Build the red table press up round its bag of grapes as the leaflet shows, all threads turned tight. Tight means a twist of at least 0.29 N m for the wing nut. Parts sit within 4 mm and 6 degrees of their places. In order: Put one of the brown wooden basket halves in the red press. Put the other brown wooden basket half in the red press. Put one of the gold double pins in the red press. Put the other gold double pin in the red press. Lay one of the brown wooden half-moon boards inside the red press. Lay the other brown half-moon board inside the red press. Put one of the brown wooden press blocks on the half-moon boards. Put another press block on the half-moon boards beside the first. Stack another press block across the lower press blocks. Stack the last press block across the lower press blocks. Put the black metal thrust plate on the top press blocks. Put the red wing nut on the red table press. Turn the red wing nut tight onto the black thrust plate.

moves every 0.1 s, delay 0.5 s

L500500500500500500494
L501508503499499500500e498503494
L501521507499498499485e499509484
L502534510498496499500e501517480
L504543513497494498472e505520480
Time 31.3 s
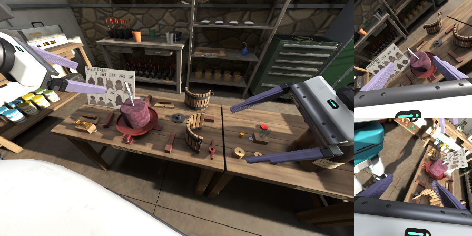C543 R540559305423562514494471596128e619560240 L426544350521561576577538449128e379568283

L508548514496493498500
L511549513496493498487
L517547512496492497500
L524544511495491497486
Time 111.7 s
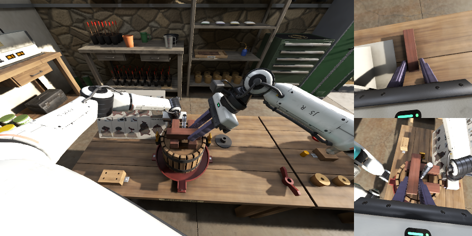C543 R512589326443582502503500600031e599548269 L496649390502594535600500496043e438554330

hold
hold
L500500500499500500490
L500500500499500500490
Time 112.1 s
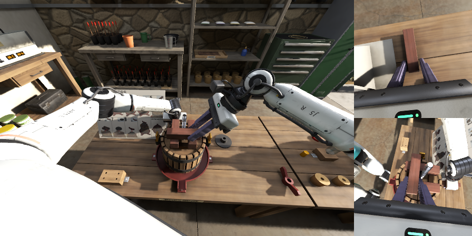C543 R512589326443582502503500600031e599548269 L496650390501594535600500496043e438555330

L500501500500500500490
hold
hold
hold
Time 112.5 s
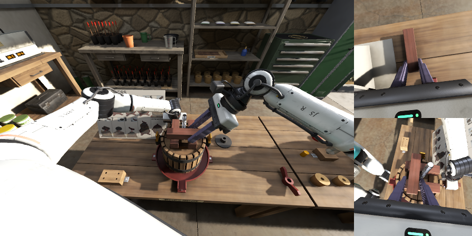C543 R512589326443582502503500600043e599548269 L496650390502593536600499497031e438555330

hold
hold
hold
R502488500 L500488500
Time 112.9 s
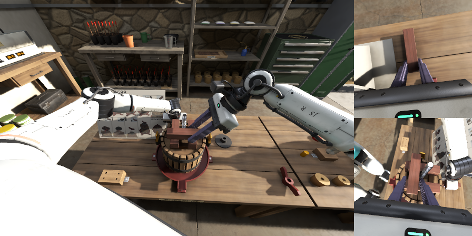C543 R512589326443582502503500600043e599548269 L496650390502593535600500497031e438555330

R505475500 L500475500499501500500
R508467501 L501463499500503500500
R512468502499503500505 L500460494500506500500
R524479508500509500500 L500460490500511500500
R536494514500514500509 L500461486500515500500
R542508517500517500500 L501462484500517500500
R541518519500518500513 L501463483500518500500
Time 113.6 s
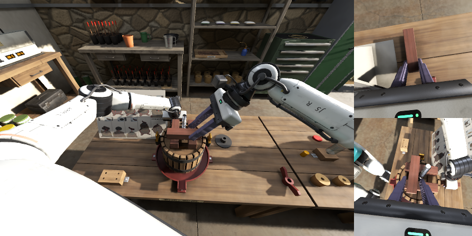C544 R513584326443582502503499600043e599545269 L496645390502594535600500496031e436552331

R538525520500518500500 L501465483499518500500e481481496
R536529520500518500503 L501467484499518500500
R535534519500519499500 L500468484500518500500
R533537519500519499503 L500468483500518500500
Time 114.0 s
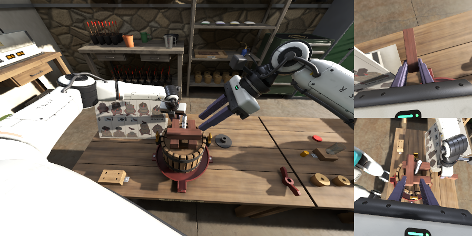C543 R523575330444582509515500599043e604540266 L497628386507594535598499481031e427544331

R531539520500518500500 L501468483500518500500
R530542521500518500500 L501470483500517500500
R528543520501518500500e501514494 L500472482499517500500
R526543519501519499500e499513496 L500473482499518500500
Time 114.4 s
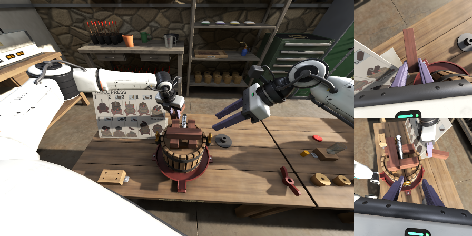C543 R540584339448582524541500591059e611545258 L497612378516594531589499455031e418535329

R525544519500519499500e495515500 L500475482500518499500
R523545519500518500500e492517503 L500477482500518500500
R521545519501518500500 L500480482500518500500
R519542518501517499500 L500483482500518500500
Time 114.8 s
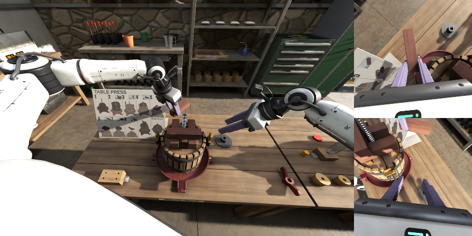C543 R554602347456582536565501576062e613551254 L497598371524593526574500433031e411531326

R515535514500513499500 L500487482500518500500
R511525510500510500500 L499489483500518500500
R506514506 L500491483500518499500
L500494482499517499500
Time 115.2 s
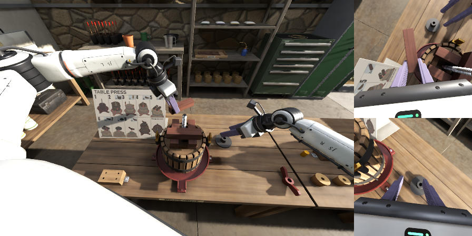C543 R565621356468582547583501556062e611558254 L497587363531593518553499415031e407528323

L499500480499517500500
L499505479500517500500e497500498
L498512480500512500500
L499516483500506500500
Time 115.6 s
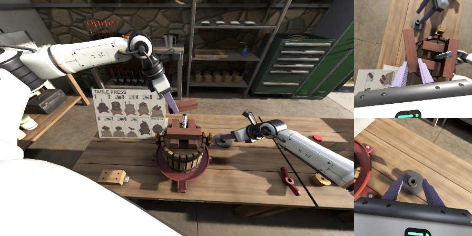C543 R571636362478582552593500538062e606564256 L497581355534593510528500404031e404527322

L500512490
L500504497
hold
hold
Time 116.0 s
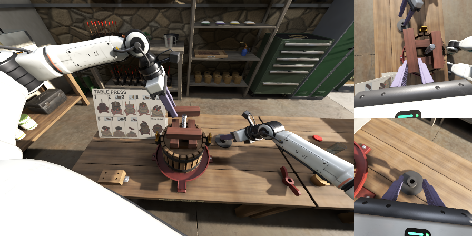C543 R572637363479582553593500537062e606565256 L497581347536593500502499400031e403527321

R499507502500501500497 L500502500
R499514504500501500493 L501504500
R498518504 L501506500
R497517504501501500493 L501506500
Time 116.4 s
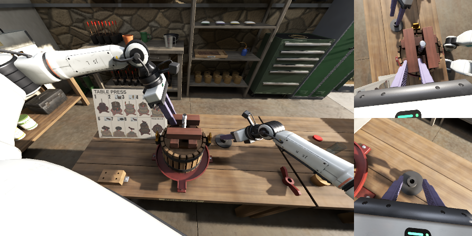C543 R572637363479582553593500537062e606565256 L497585342536593498496499400031e401529320

R497516504 L501505499501500499500
R498514504 L501504499
R499508502 L500503500
hold
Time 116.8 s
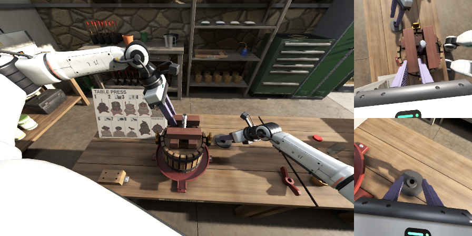C543 R571641364479582553593500536055e604566257 L497587342536593498497499400031e401529320

hold
R501500500500500500460 L500501500500499500512
R501500500500500500460
R500500500500500500460
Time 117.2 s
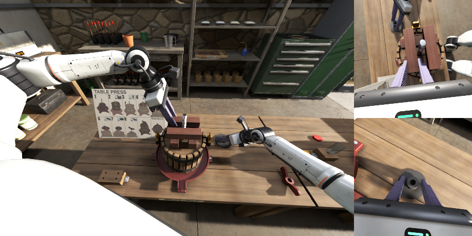C543 R570648365480582554594500535052e600569259 L497589342536593499497500400031e401530320

hold
R500500501500500500460
R500500500500500500490
R500500500500501500490
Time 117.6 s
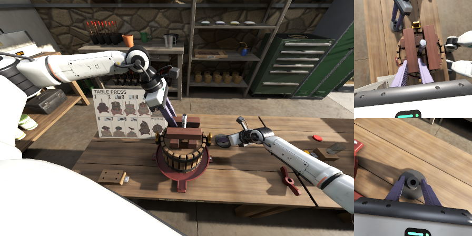C543 R570648365480582554594500535052e600570259 L497589342537593499498500400031e401530320

R501501500500501500490
R501501500500500500490
R501501500500500500490
hold
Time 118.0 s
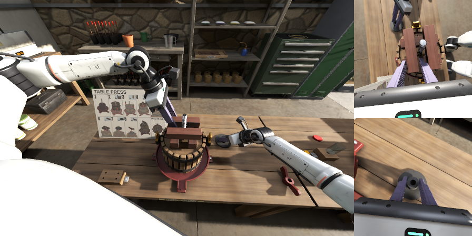C543 R570648366480582554593500536038e600570259 L497589342537593499498500400043e401530320

hold
hold
R500488500 L499487501
R499474499 L497473501
R494458499 L495464500
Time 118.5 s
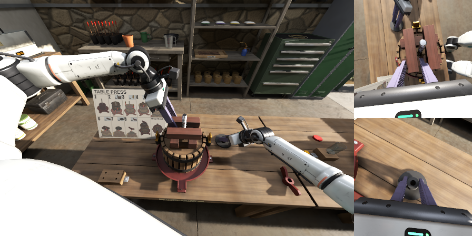C543 R570647366480582554593500535036e600570259 L497589342537593499497500400043e401530320

R488452494500499500500 L491465502500499500500
R483450491 L480481514500494499500
R480449489501498500500 L467499526500490497500
R477450488501498501500 L461513530500489497500e472508479
R476450488500498501500 L462520528500490497500
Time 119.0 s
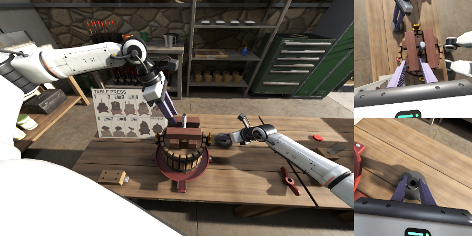C544 R570641365480582554594500535036e602567258 L496581342537593499497500400043e401529320

R476450488500498500500 L469517522501493498500
R475450489501498500500 L475512514501495499500
R473451489501498501500e501476506 L486505506
R472452489500498501500
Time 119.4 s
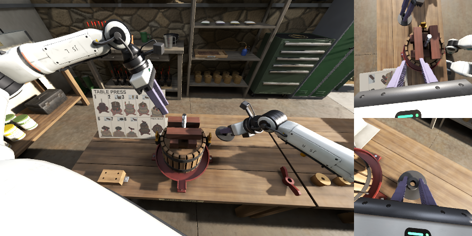C544 R563621360480582553593499537036e608559257 L486576349539592503508500400043e395528315

R471452489500498500500 L500500500
R470453489501498500500
R469455490501498500500
R467457489500498501500
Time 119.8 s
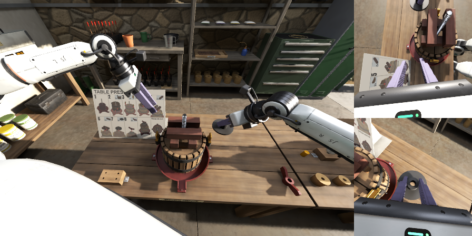C544 R553601355479582553592499539036e611551257 L473582357541591507517500402043e387531308

R465459489500498501500
R463462488500498500500
R460466486500498500500
R457471485501498500500
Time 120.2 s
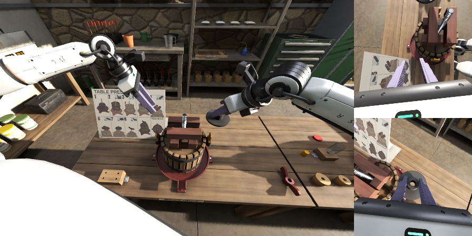C544 R540581350477582552591499541036e609540261 L473582358541591508517500402043e386531307

R455481483501497500500
R457491483
R471506488500499501500
R487516494
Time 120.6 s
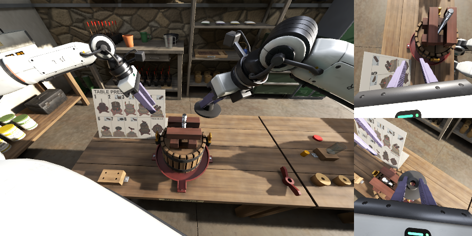C544 R525564345476582551590499544036e602531268 L473582358541591508517500402043e386531307

R497513498
hold
hold
hold
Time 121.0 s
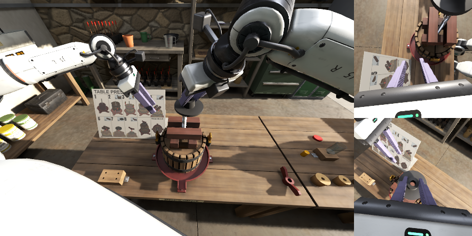C544 R507558338474582551589499546036e591524274 L473582358541591508517500402043e386532307

hold
R502502499
R502505498500500499500
R502507498
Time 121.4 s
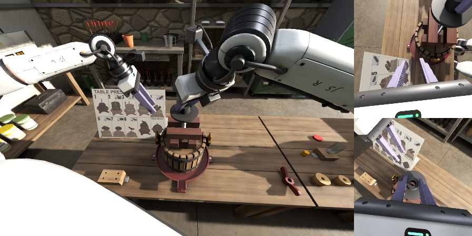C544 R505563337473582551588500547036e590526275 L473582358541591508517500402043e386531307

R501509498
R500512499
R501516500
R500517500
R501518499
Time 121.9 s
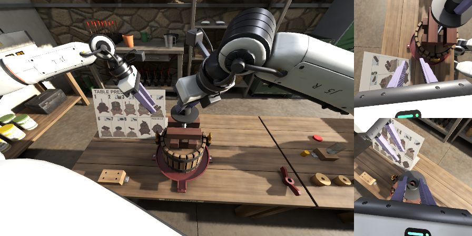C543 R505564336474582550588500547036e590527275 L473582358541591508517500402043e386531307

R500517500
R500517500500500500516
R500510500
hold
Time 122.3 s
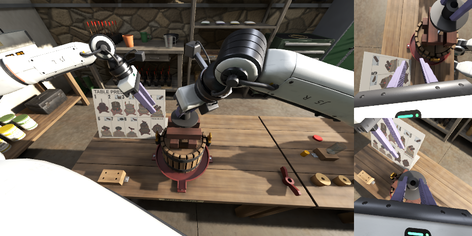C544 R505570336474582550588499547036e591530275 L473582358541591508517500402043e386531307

hold
hold
hold
hold
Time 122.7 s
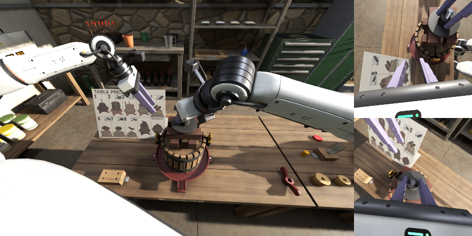C543 R505578336474582550588499547036e592534274 L473582358541591508517500402043e386532307

hold
hold
R501488498
R503474496
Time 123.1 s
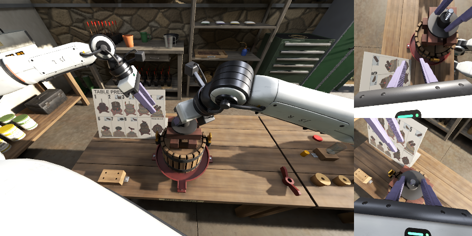C543 R505579336474582551589499547052e592535274 L473582358541591508517500402043e386532307

R505467494
R509469492
R524485490500503500500
R540502489500505500503
R549515487500506500500e537508472
R550520487499506500500
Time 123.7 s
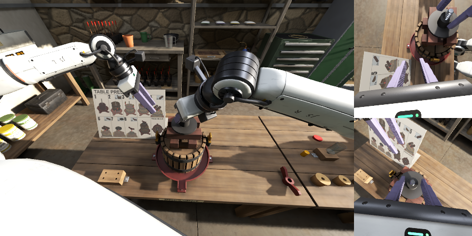C543 R506574336474582551589499547052e592532274 L473582358541591508517500402043e386532307

R548523487499506500500
R547524488500506500504
R547525488500506500500
R546526488500506500500
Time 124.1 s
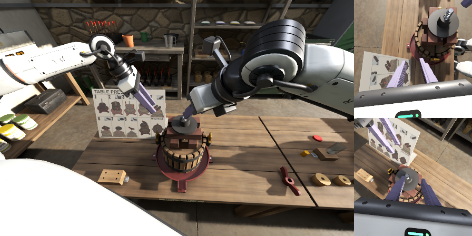C543 R516567332476582552590499543052e600529269 L473582358541591508517500402043e386532307

R545527488499506500500
R545528488499505500500
R545528489500505500500
R545529488500506500503e513508458
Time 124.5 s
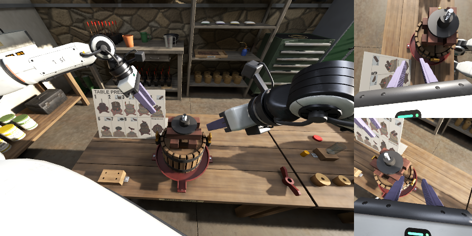C543 R537576326480582554594499535056e615535254 L473582358541591508517500402043e386532307

R544529488500506499500e510504461
R544529488500505499500
R544530489500505500500
R544530489500505500500
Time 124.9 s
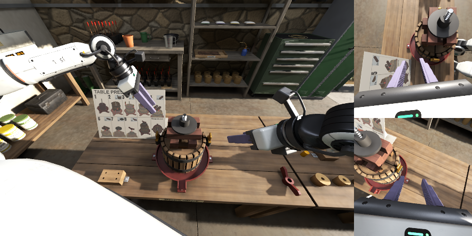C543 R557588321485582555596500527056e625542237 L473582358541591508517500402043e386532307

R544530488500506500500
R544530488500506500500
R544530488500506500500
R544529489500506500500
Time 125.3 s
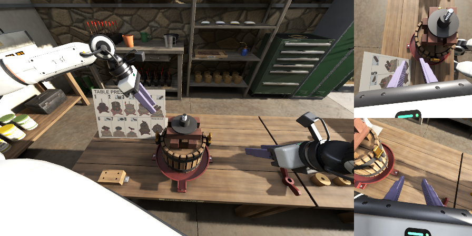C543 R577601316489582556598500519059e630545219 L473582358541591508517500402043e386532307

R544529489500505500500
R544529488500505500500
R543528488500506500500e499499492
R541526489500505499500e500498497
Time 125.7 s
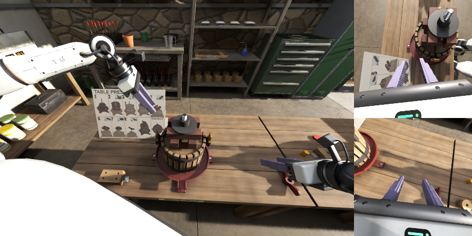C543 R596614312494582557599500511059e631547206 L473582358541591508517500402043e386532307

R534520491500504499500e500499499
R525515493500503500500e499503497
R514508496500502500500e499503498
Re500501500
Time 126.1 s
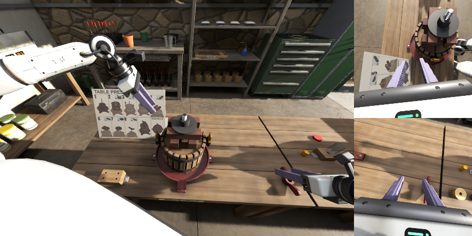C543 R615627307498582557600500503059e630547198 L473582358541591508517500402043e386532307

hold
hold
hold
hold
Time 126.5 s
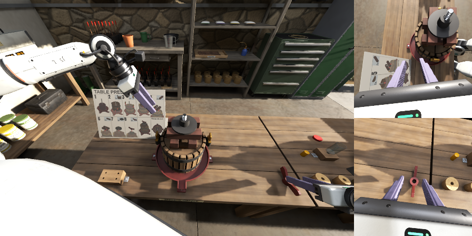C543 R630636303501582557600500497059e630547197 L473582358541591508517500402043e386532307

R500508503500500500497
R499517506500500500493
R499522508
R500521507500500500490
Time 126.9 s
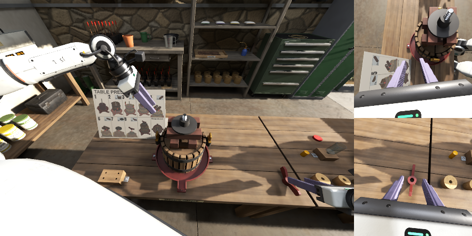C543 R631637303502582557600500496059e630547197 L473582358541591508517500402043e386532307

R500519507
R500517506
R500511503
hold
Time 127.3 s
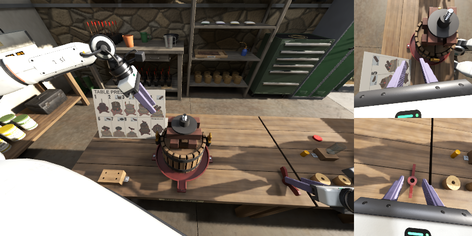C543 R631641304502582557600500496059e630549199 L473582358541591508517500402043e386532307

hold
R500499500500500499460
R500500500500500499460
R500500500500500500460
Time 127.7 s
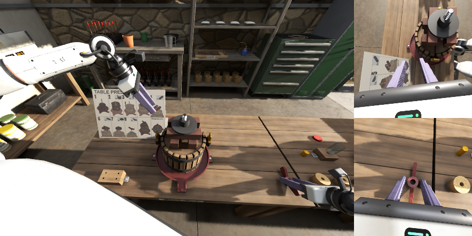C543 R631649307502582557600500496049e629554204 L473582358541591508517500402043e386532307

R500500500500500501460
hold
hold
hold
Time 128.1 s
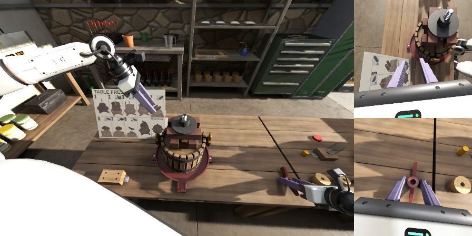C543 R631649307503582557600499496049e629554205 L473582358541591508517500402043e386532307

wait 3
R500487500
R497474501
R488464504501496499500
R476462507500492500500
R466464509500488500500
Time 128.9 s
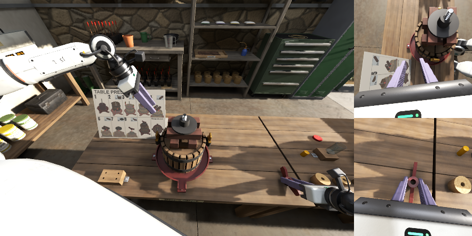C543 R631650307502582557600500496034e629554205 L473582358541591508517500402043e386532307

R459466511500486500500e502490504
R456467511500485500500e502491508
R455467512500484501500e502493510
R455468511500483501500
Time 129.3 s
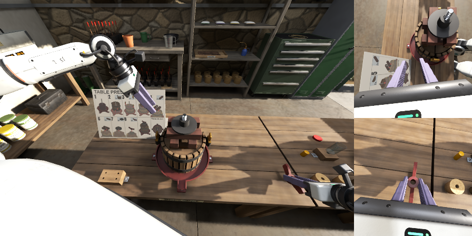C543 R629641308501582557600500498034e630551202 L473582358541591508517500402043e386532307

R456468511501483500500
R456468511501484500500
R456468511500484500500
R456468510500484500500
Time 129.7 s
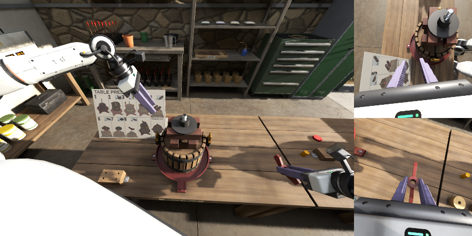C543 R612626312490582556598499518034e631547203 L473582358541591508517500402043e386532307

R456468510500484501500
R456469510500485501500
R456469511500485500500e494490534
R456470511501485500500
